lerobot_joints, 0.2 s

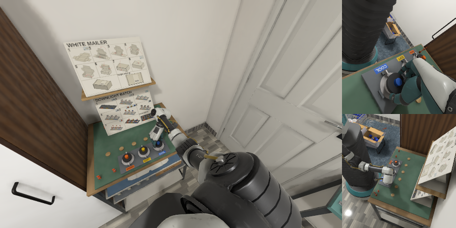R joints 31 21 65 54 -107 -103, 454 -308 57, 0 0 -100, -20 98 0, 38, tips 15 9 124, 15 80 126, 6 43 74, -10 40 66, -22 39 59. Torso joints 443. Base. Head -43 42. Camera 54 -61 753, 54 -50 -67, -68 -73 0
{"j1.pos": 30.5, "j2.pos": 20.8, "j3.pos": 64.6, "j4.pos": 54.1, "j5.pos": -107.4, "j6.pos": -102.8, "grip.pos": 39, "thumb_x.pos": 14.6, "thumb_y.pos": 9.3, "thumb_z.pos": 124.2, "index_x.pos": 15.4, "index_y.pos": 80.5, "index_z.pos": 125.6, "middle_x.pos": 6.5, "middle_y.pos": 43.1, "middle_z.pos": 74.4, "ring_x.pos": -9.9, "ring_y.pos": 40.1, "ring_z.pos": 65.9, "little_x.pos": -21.6, "little_y.pos": 39.2, "little_z.pos": 59.1, "t1.pos": 443.1, "forward.pos": 0.0, "left.pos": 0.0, "turn_left.pos": 0.0, "pan.pos": -42.9, "tilt.pos": 41.9}

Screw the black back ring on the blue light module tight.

{"j1.pos": 19.3, "j2.pos": 25.6, "j3.pos": 79.6, "j4.pos": 60.8, "j5.pos": -91.7, "j6.pos": -75.8, "grip.pos": 21, "thumb_x.pos": 16.0, "thumb_y.pos": 22.5, "thumb_z.pos": 123.7, "index_x.pos": 15.9, "index_y.pos": 70.1, "index_z.pos": 124.1, "middle_x.pos": 6.5, "middle_y.pos": 43.1, "middle_z.pos": 71.4, "ring_x.pos": -9.9, "ring_y.pos": 40.1, "ring_z.pos": 63.4, "little_x.pos": -20.6, "little_y.pos": 39.2, "little_z.pos": 57.1, "t1.pos": 443.0, "forward.pos": 0.1, "left.pos": -0.1, "turn_left.pos": 0.0, "pan.pos": -42.8, "tilt.pos": 41.9}
